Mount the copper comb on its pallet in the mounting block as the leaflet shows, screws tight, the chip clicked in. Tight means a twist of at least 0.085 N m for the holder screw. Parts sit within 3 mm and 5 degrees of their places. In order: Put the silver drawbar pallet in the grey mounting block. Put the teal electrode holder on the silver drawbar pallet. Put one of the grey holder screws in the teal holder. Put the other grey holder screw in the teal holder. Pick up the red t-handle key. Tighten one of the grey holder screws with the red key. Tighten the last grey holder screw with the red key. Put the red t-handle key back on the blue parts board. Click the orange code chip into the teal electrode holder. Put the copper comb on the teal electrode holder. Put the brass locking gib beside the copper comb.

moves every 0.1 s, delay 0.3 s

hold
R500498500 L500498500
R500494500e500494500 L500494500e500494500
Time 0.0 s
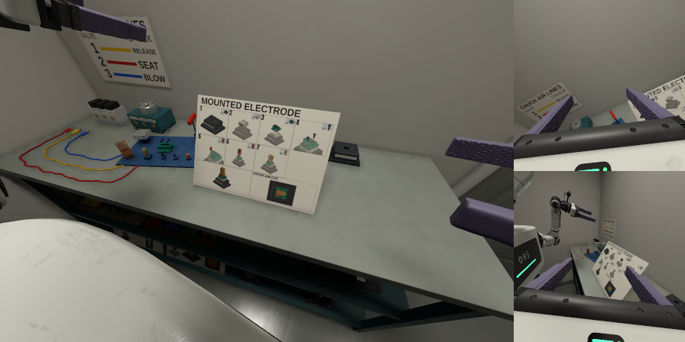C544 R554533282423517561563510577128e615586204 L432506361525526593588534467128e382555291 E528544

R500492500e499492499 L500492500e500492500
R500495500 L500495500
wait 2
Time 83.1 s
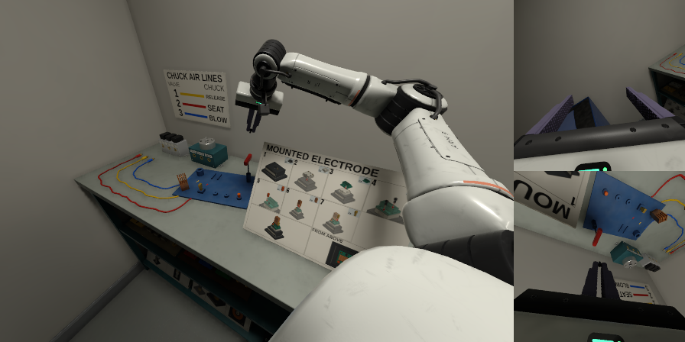C534 R498556403480578559403476499009e578525335 L355510207421526556561534571128e403559136 E458534

hold
R500500500
B500500499
B500500493
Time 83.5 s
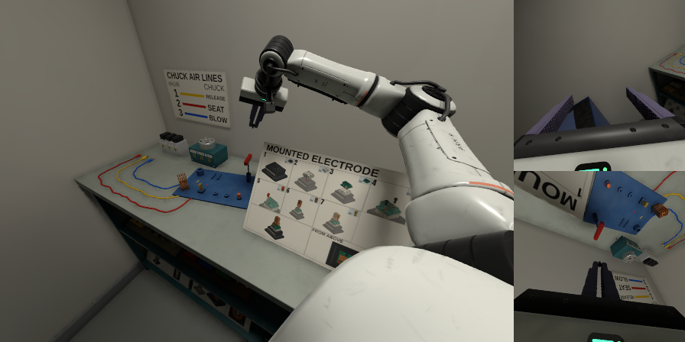C534 R499554403479576561403475497009e579525335 L355510207421526555561534571128e403559136 E458534

B500500481
R501500500 L500500501 B500500467
B500500455
R502500500 B500500445
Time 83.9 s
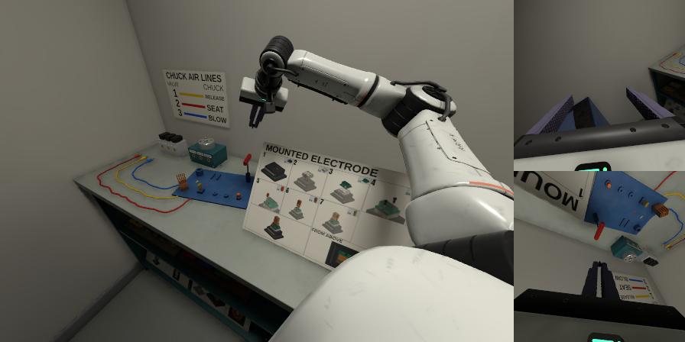C534 R498554403479576561403475497009e580525334 L355510207421526555561534571128e402559137 E458534

L501500501 B500500438
R501500500 B500500432
L500500501 B500500428
B500500428
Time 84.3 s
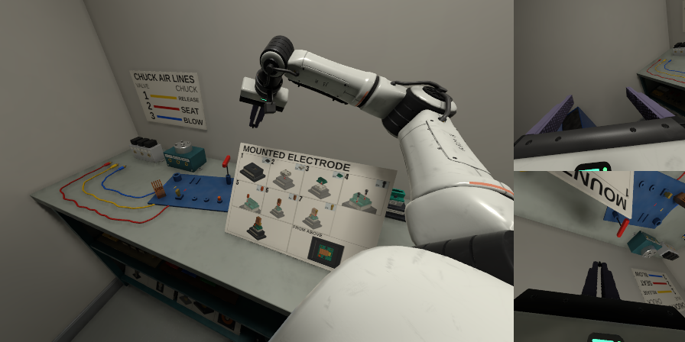C534 R499554403479576561403475497009e582525333 L355510207421527555561534571128e401559139 E458534

B500500430
R500500500 B500500435
B500500442
B500500451
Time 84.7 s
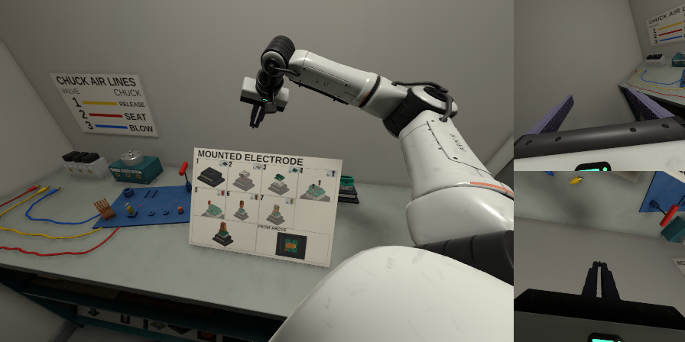C534 R499554403479576561403475497009e583525333 L355510207421527555561534571128e401559139 E458534

L500500499 B500500462
R499500500 B500500475
L500500498 B500500488
R498500499 L500500498
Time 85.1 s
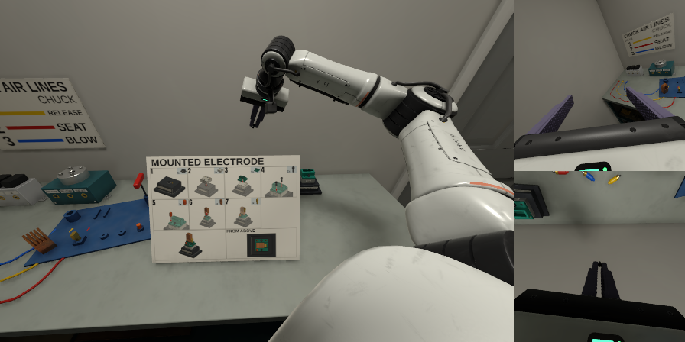C534 R499554403478576561403475497009e579525335 L355510207421527555561534571128e403559136 E458534

hold
R499500500
hold
hold
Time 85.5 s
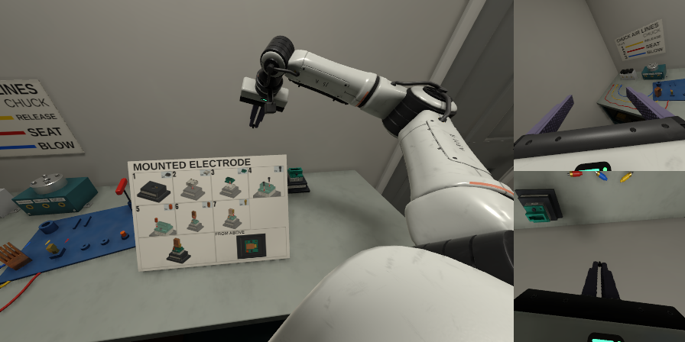C534 R499554403479576561403475497009e579525335 L355510207421526555561534571128e403559136 E458534

hold
R509507501496499498500
R519516502492498496500
R529524504488497495500
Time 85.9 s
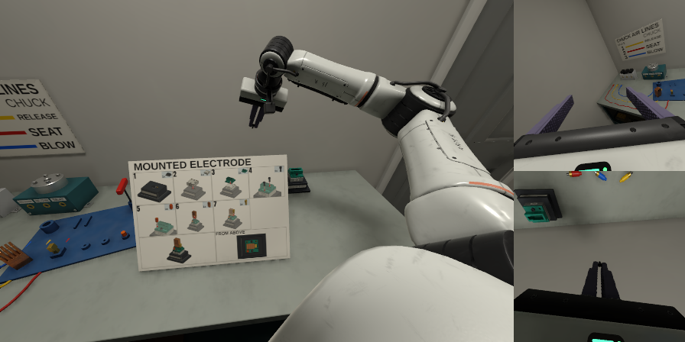C534 R498554403479576561403475497009e579525335 L355510207421526555561534571128e403559136 E458534

R536529505485496494500
R538531504484496493500
R539531504483496492500
R539531504483496492500
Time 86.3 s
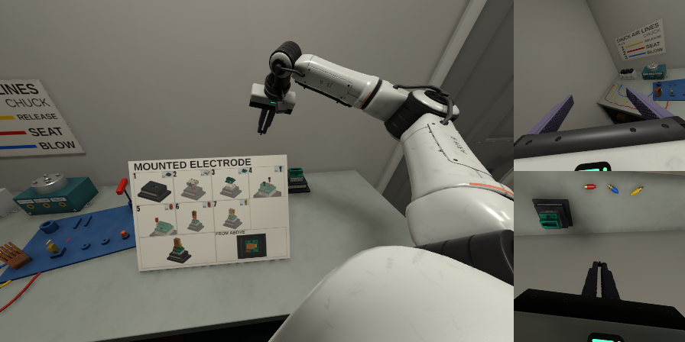C534 R510564405482587545402482496009e582528334 L355510207421526555561534571128e403559136 E458534

R539531504484496492500
R540530504484496492500
R538531504485496493500
R530536503488497494500
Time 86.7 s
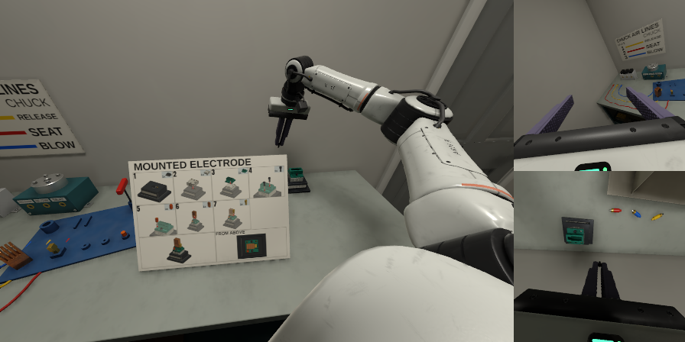C534 R528578407491598520401492493009e579529336 L355510207421526556561534571128e403559136 E458534

R522539503491498495500
R512534502
R503526501
R500513500
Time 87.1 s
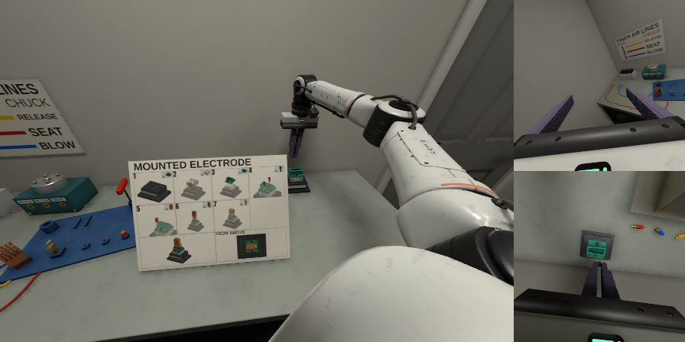C534 R542594408499600500401499489009e570533339 L355510207421526555561534571128e403559136 E458534

hold
R500500500500500500500
hold
hold
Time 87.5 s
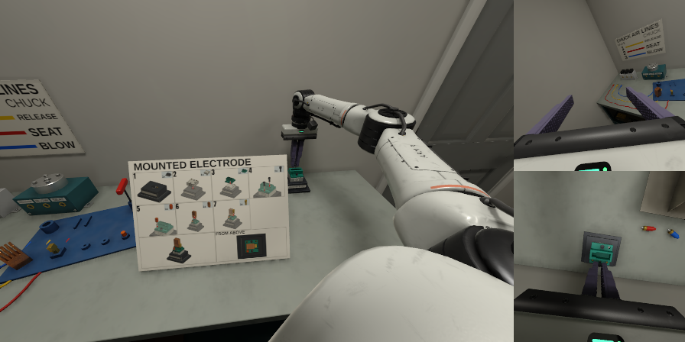C534 R542601408500600500401500489009e571536339 L355510207421526555561534571128e403559136 E458534

R500501500
R499503500
R499506500501500500500
R500507500
R501507500
R500507501
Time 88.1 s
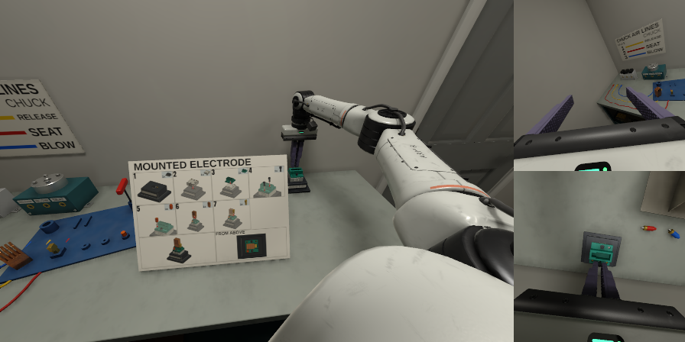C534 R542602408500600500401500489009e572536339 L355510207421526555561534571128e403559136 E458534

R500506501
R500504500
hold
hold
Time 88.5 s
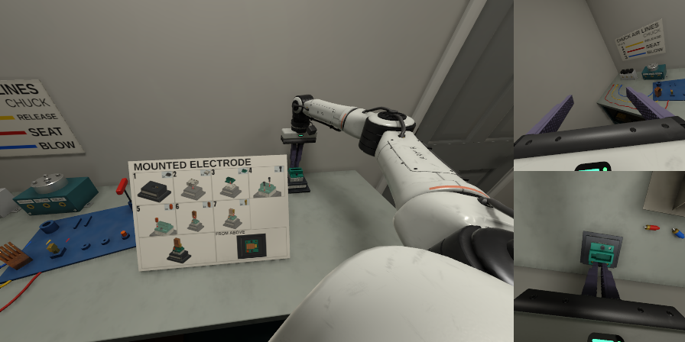C534 R542605408500600500401500489009e572537339 L355510207421526555561534571128e403559136 E458534

R500501500500500500512
hold
hold
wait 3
R500498500
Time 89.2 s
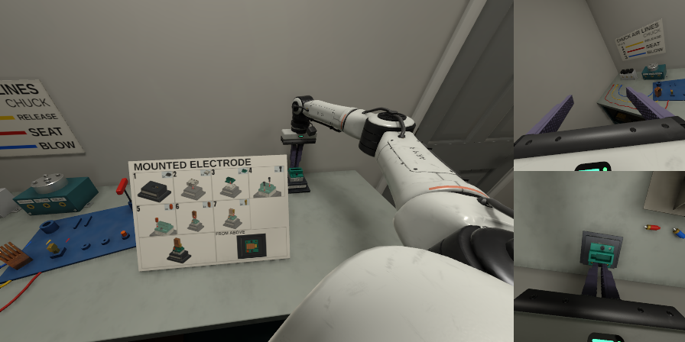C534 R542605408500600501401500489017e572538339 L355510207421526555561534571128e403559136 E458534

R500489500
R500477500
R499465500
R496458500501500501500e496481499
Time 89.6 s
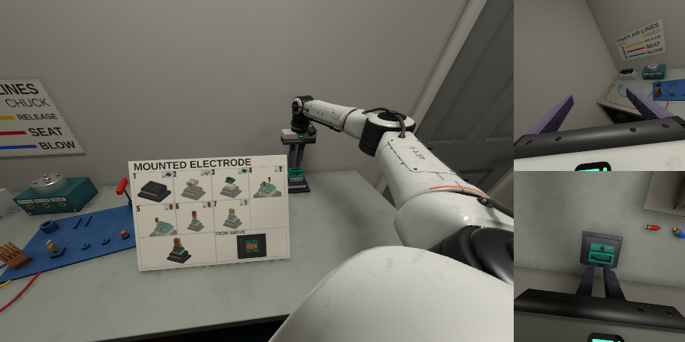C534 R543604408500600501401500489021e572537339 L355510207421526555561534571128e403559136 E458534

R484456499505500504500
R473458498508500507500
R467463498511499510500
R464469499512499511500
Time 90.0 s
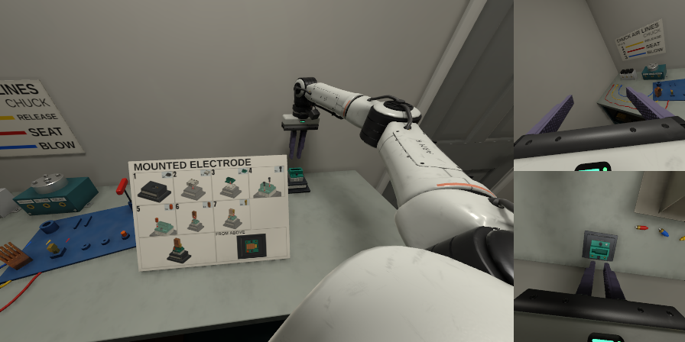C534 R539586408497600504401498489021e572530338 L355510207421526555561534571128e403559136 E458534

R470476499509500509500
R479483499506500506500
R489491500503500503500
hold
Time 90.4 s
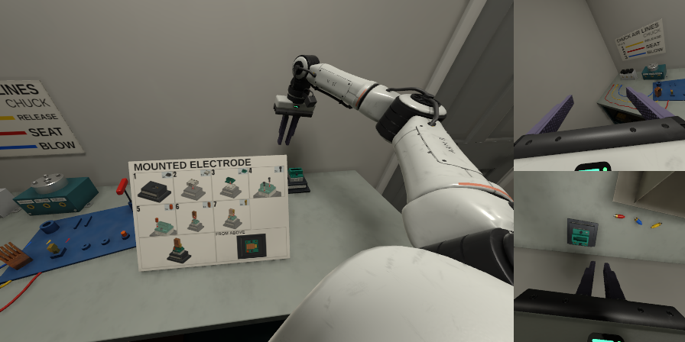C534 R525572408483596520402485487021e578528336 L355510207421526555561534571128e403559136 E458534

R500500500500499501500
hold
R501501500500500500500
R500501500 B500500501
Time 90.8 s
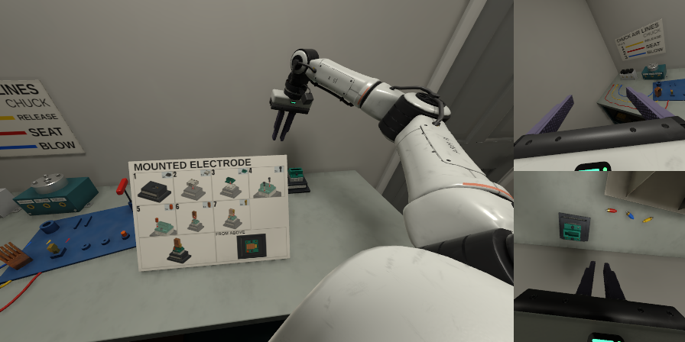C534 R522570407480595523402483486021e579528335 L355510207421526555561534571128e403559136 E458534

B500500506
B500500516
B500500529
R499499500 L500500499 B500500540
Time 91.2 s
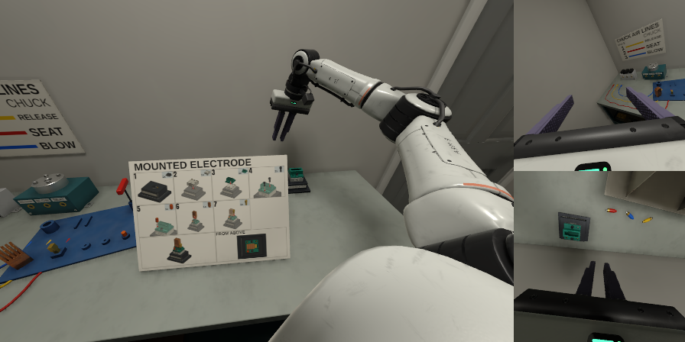C534 R522570407480595523402483486021e579528335 L355510207421526555561534571128e403559136 E458534

R498499500 L500500498 B500500549
B500500558
R499500499 B500500565
B500500570
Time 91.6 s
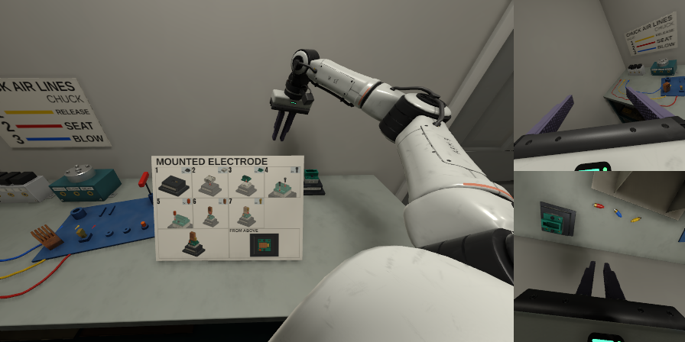C534 R522570407480595523403483486021e579528335 L355510207421526555561534571128e403560136 E458534

L500500499 B500500573
R500500500 B500500574
B500500574
B500500572
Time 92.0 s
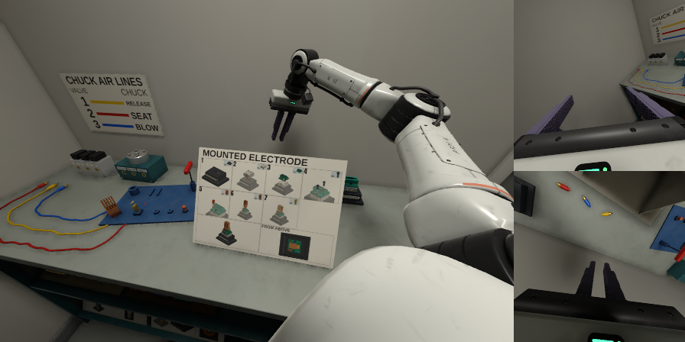C534 R521570407480595523402483486021e579528335 L355510206421526556562534571128e403560136 E458534

B500500568
B500500562
B500500555
L500500501 B500500546
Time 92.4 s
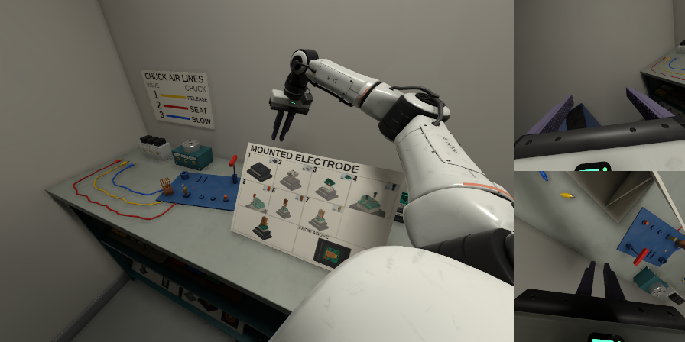C534 R521570407480595523402483486021e579528336 L355510206421526556562534571128e403560136 E458534

R501500500 B500500535
L500500501 B500500524
R502500501 L500500501 B500500513
R502500501 L500500502
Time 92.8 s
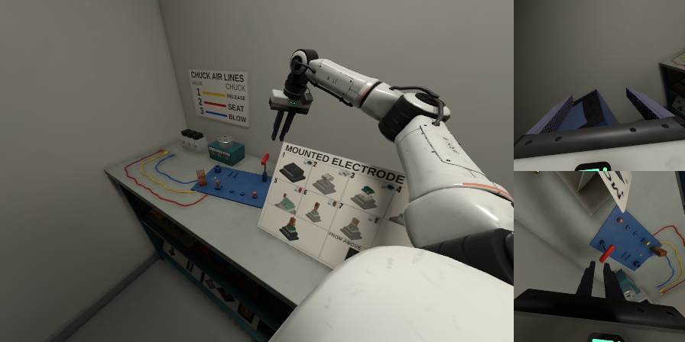C534 R521570407480595523402483486021e579528336 L355510206421526556562534571128e403560136 E458534

hold
hold
hold
hold
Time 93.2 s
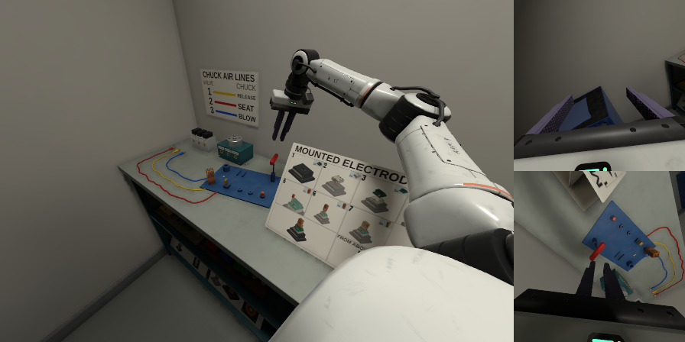C534 R522570407480595523402483486021e579528335 L355510207421526556561534571128e403559136 E458534

R500501501498504499514
R499502501496508498500
R498504502494511497500
R498504502492514496500
R497504502491515495500
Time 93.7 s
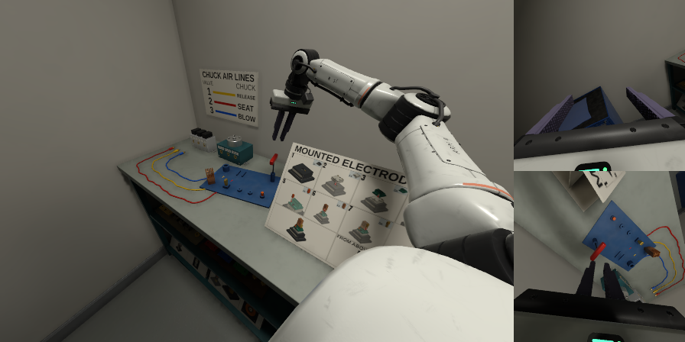C534 R522570408482596521402484491021e577527336 L355510207421526555561534571128e403559136 E458534

R497504502491515495500
R497504503491516495500
R497507503492516496500
R497517501494512496500
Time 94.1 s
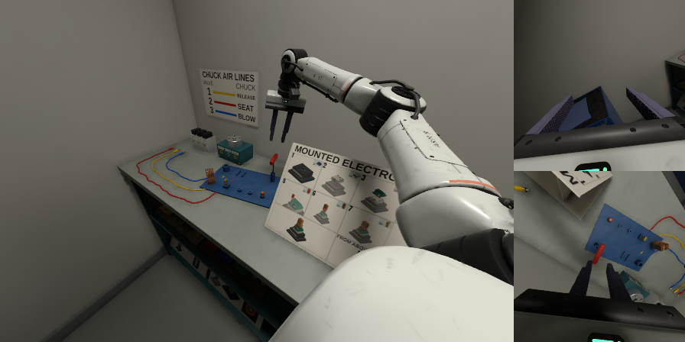C534 R521572409492599512401490513035e562524339 L355510207421526555561534571128e403559136 E458534

R499528501495509497500
R500529501
R500524501
R500513501500500500500
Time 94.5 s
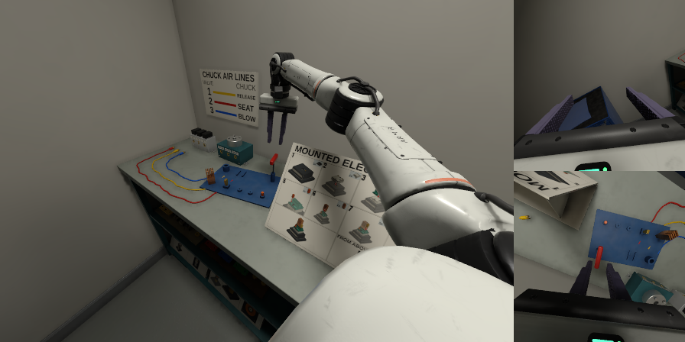C534 R520578409499600501406499534035e546526340 L355510207421526555561534571128e403559136 E458534

hold
R499500500
hold
R501501500
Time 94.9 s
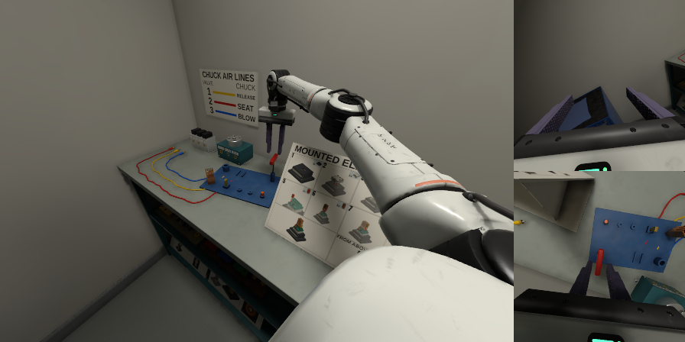C534 R520586410500600499407500537035e547529341 L355510207421526555561534571128e403559136 E458534

R501507500
R500514500
R500517500
R501516500
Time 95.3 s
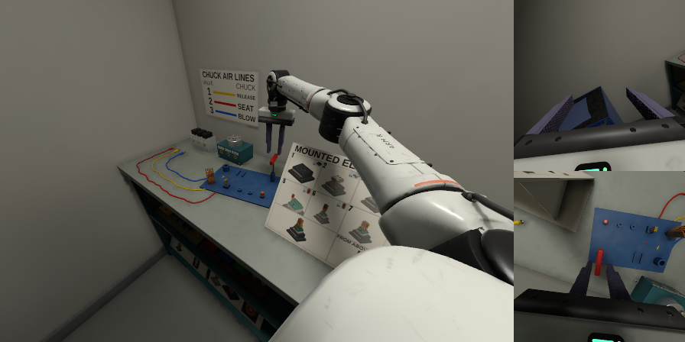C534 R520587410500600500407500537035e549530341 L355510207421526555561534571128e403559136 E458534

R501514500
R500511500
R500506500
hold
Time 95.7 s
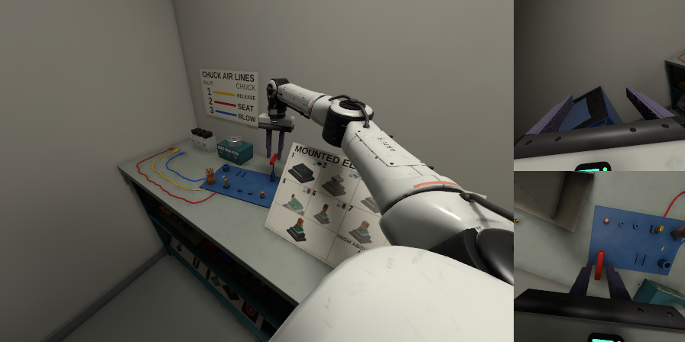C534 R520594409500600500407500537035e551533342 L355510207421526555561534571128e403559136 E458534

hold
R500500500500500500465
hold
hold
hold
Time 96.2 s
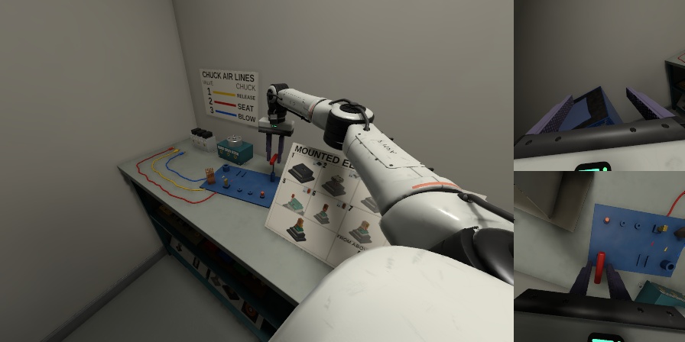C534 R520596409500600500407500537035e551534342 L355510207421526555561534571128e403559136 E458534

hold
hold
hold
hold
R500492500
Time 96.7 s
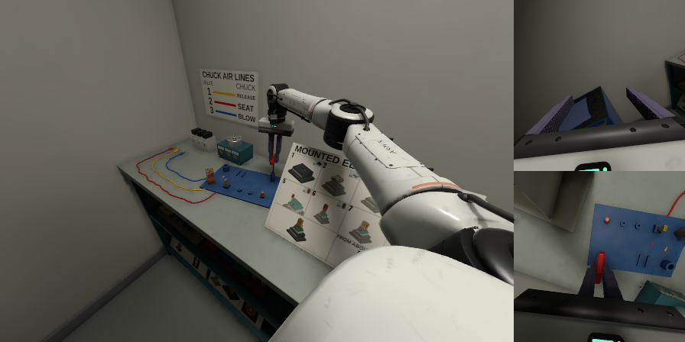C534 R520596409500600500407500537015e551534342 L355510207421526555561534571128e403559136 E458534

R500484500
R500481500
R500481500
R500482500
R500481499
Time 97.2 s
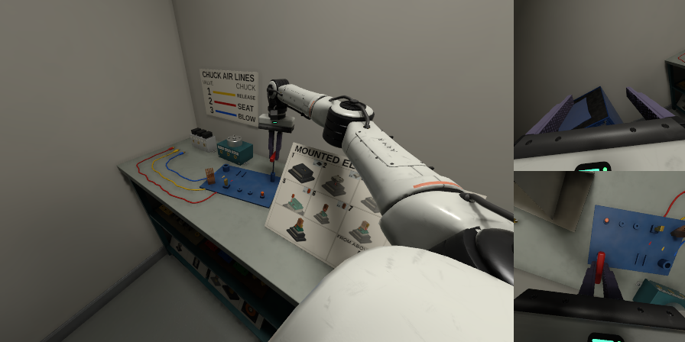C534 R520591410500600500407500537015e550532341 L355510207421526555561534571128e403559136 E458534

R500477499
R499472500
R498464499503498500500
R496458497506496501500
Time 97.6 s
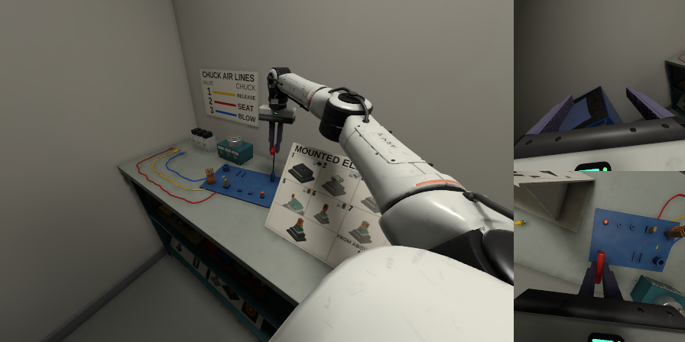C534 R520581409500600500407500537015e546527341 L355510207421526555561534571128e403559136 E458534

R495464494508495502500
R492473493510493503500
R490477493512492504500
R489475491513491504500
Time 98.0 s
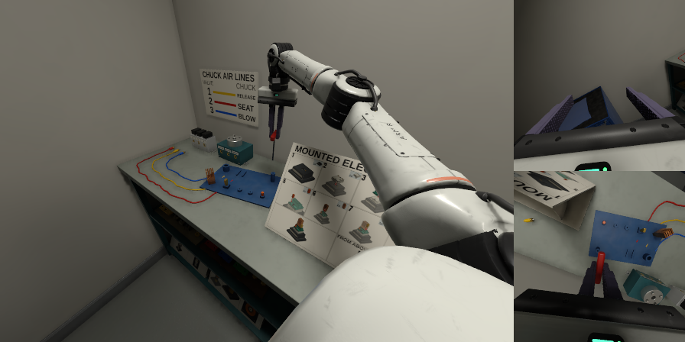C534 R518565408498600508405496532015e552520339 L355510207421526555561534571128e403559136 E458534

R488472490513490504500
R487472490513490504500e525496492
R488473490513491504500
R489474491513491504500
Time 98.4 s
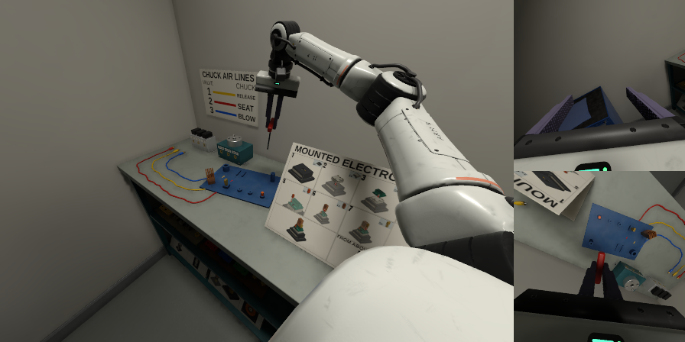C534 R514555405491597525403487519015e565519337 L355510207421526555561534571128e403559136 E458534

R490477493511492504500
R492483494508494502500
R495489496505497501500
hold
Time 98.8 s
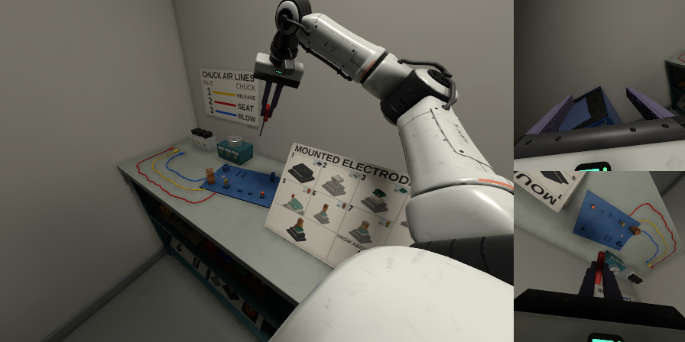C534 R508542400480588543403478500015e577519334 L355510207421526555561534571128e403559136 E458534

hold
hold
hold
B500500499
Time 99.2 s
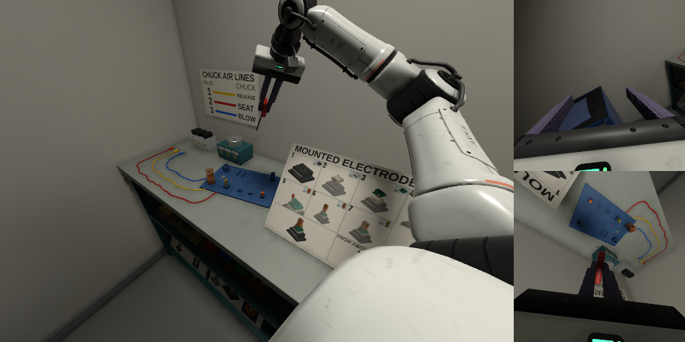C534 R507539399478586547403477496015e578519333 L355510207421526555561534571128e403559136 E458534

B500500494
B500500483
B500500471
R502500500 L500500501 B500500460
L500500502 B500500450
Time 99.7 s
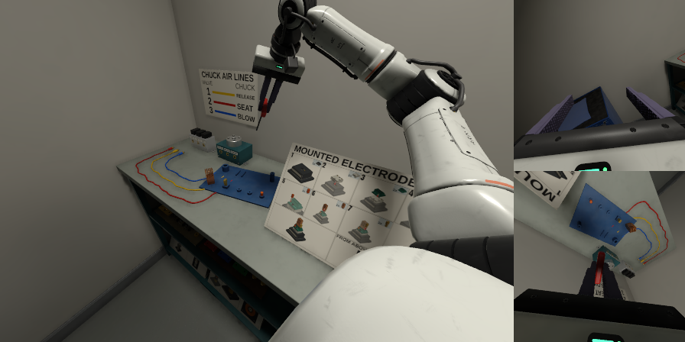C534 R507539399478586547403477496015e579519333 L355510207421526555561534571128e402559137 E458534

B500500442
R501500500 B500500435
B500500430
B500500426
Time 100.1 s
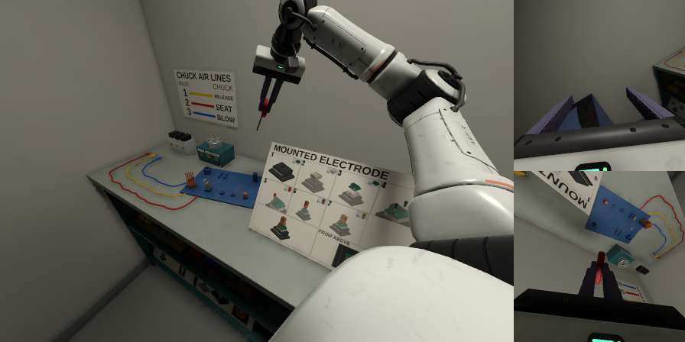C534 R508540399478586547403477496015e581519332 L355510207421526555561534571128e401559138 E458534

B500500425
L501500501 B500500426
R500499500 B500500429
B500500433
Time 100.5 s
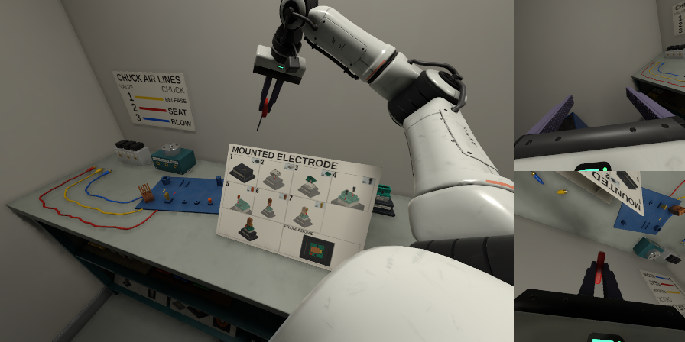C534 R508540399478586546403477496015e582519331 L355510207421527555561534571128e401559139 E458534

L500500499 B500500439
B500500447
R499500500 B500500457
L500500499 B500500468
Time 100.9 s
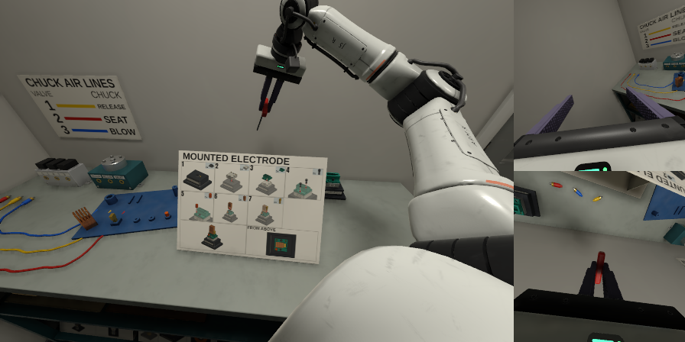C534 R508539399477586546403477496015e581519332 L355510208421527555561534571128e401559138 E458534

L499500498 B500500479
R499500499 B500500490
R498500499 L500500498
hold
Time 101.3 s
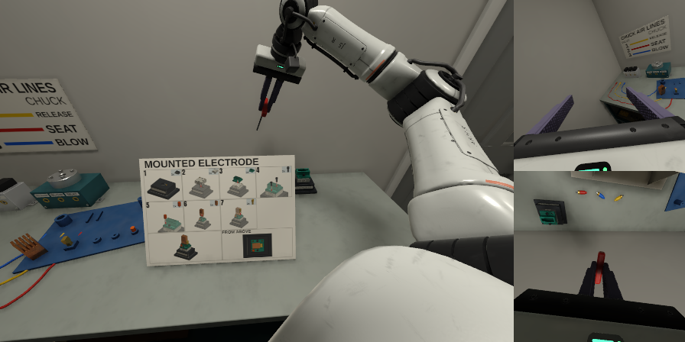C534 R508539399477586546403477496015e579519333 L355510207421527555561534571128e402559136 E458534

hold
hold
R510506502497499498500
R521513504493498496500
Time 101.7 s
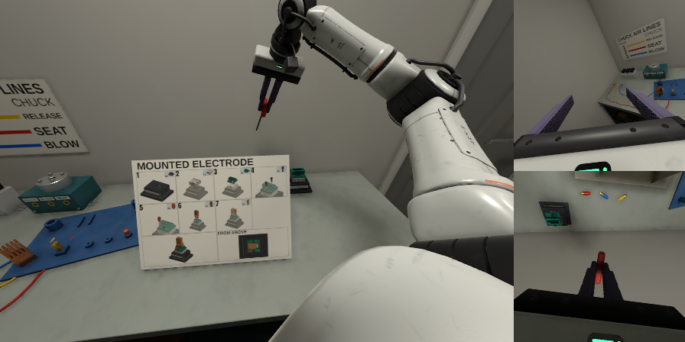C534 R507539399478586546403477496015e578519333 L355510207421526555561534571128e403559136 E458534

R531519506488497494500
R538523507486496492500
R541525508486496491500
R542525508485496491500
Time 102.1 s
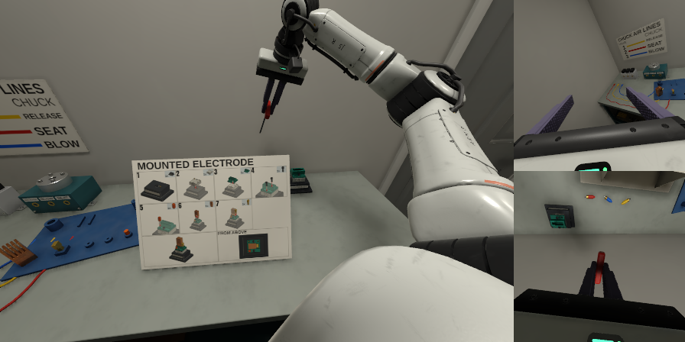C534 R514543401481590539402481495015e578520334 L355510207421526555561534571128e403559136 E458534

R543524508485496491500
R541526507486497491500
R532532506489497492500
R522536504493498494500
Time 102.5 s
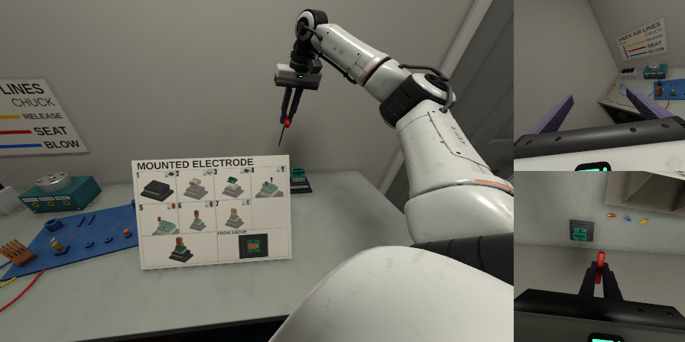C534 R532554404491598516401492492015e572520336 L355510207421526555561534571128e403559136 E458534

R512532502497499497500
R504524501
R500513500
hold
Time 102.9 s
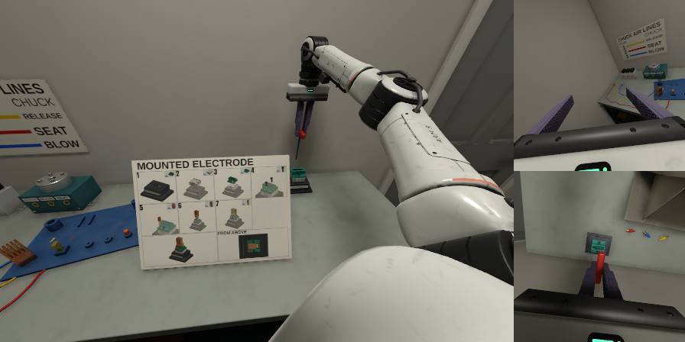C534 R545569406500600500401500489015e568524338 L355510207421526555561534571128e403559136 E458534

hold
hold
hold
hold
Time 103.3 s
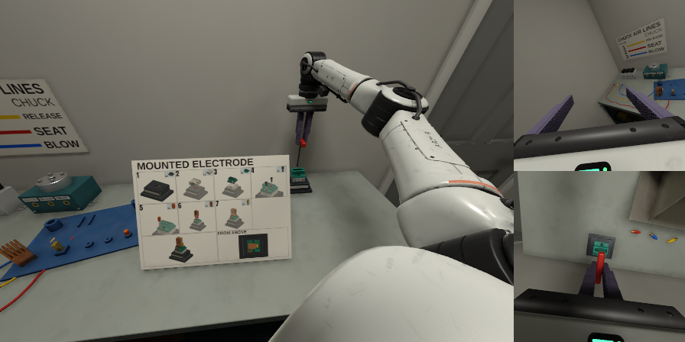C534 R545574406500600500401500488015e570526338 L355510207421526555561534571128e403559136 E458534

R499499501
hold
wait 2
R500503500
R500506500
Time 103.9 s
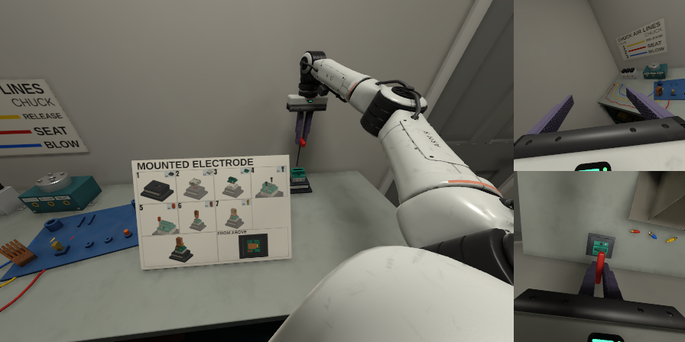C534 R545574407500600501401500488015e569526338 L355510207421526555561534571128e403559136 E458534

R500506500
R500505500
R500505500
R500505500
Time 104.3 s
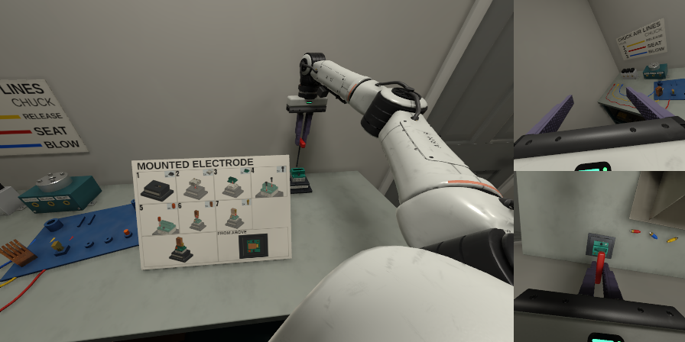C534 R545575407500600501401500488015e570526338 L355510207421526555561534571128e403559136 E458534

hold
R500501501500500500500
hold
hold
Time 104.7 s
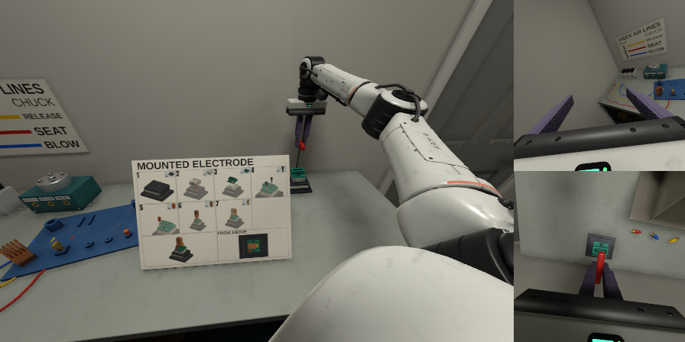C534 R545577407500600500401500488015e571527338 L355510207421526555561534571128e403559136 E458534

R500500501500521500500
R500500501500541500500
R500500501501547500500
R500500500501548500500
